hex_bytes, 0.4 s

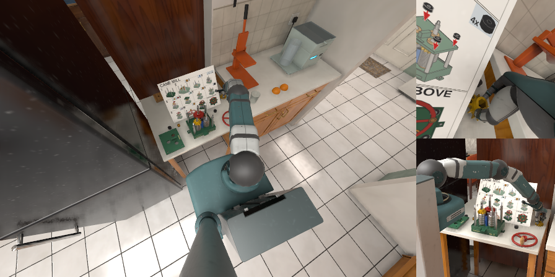R 132 900 853, -6 100 2, 12 -1 99, 13, tips 15 27 124, 15 66 125, 6 43 68. Base. Camera 929, 0 90 44, 100 0 0

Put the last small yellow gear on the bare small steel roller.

8087E875D80F7FF800FFF8008008008008008008018077D6800800800
